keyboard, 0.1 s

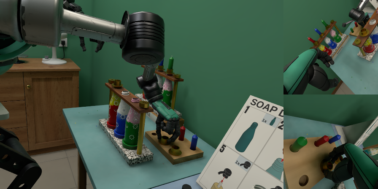R 122 390 717, -8 98 -18, 90 -1 -44, 24, tips 15 27 125, 24 67 125, 7 66 125, -10 40 66, -21 39 60. L -216 128 991, 1 100 1, -100 1 -7, 39, tips 15 -20 125, 24 -74 125, 6 -74 125, -10 -41 66, -22 -39 59. Base. Camera 435, 3 31 95, 100 -9 0

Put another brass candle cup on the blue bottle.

R> x3 thumb 0 8 -2 index -1 -5 -1 middle -1 -6 -1 ring 0 0 -1 L> x1
